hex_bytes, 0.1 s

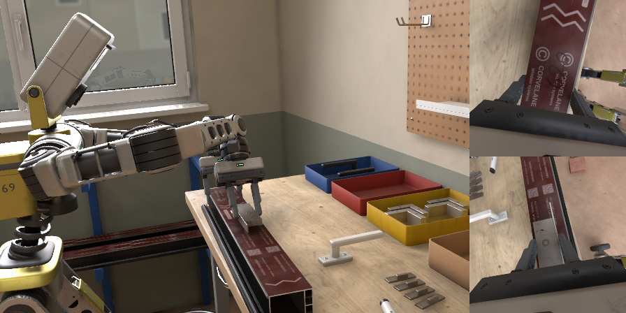R 0 382 1001, 12 83 -55, -97 0 -22, 43. L -60 431 1253, 7 94 -33, -98 0 -22, 78. Camera 476, -2 24 97, 100 7 0

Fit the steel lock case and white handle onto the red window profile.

7EE80282A800800800B42800800800800800800627
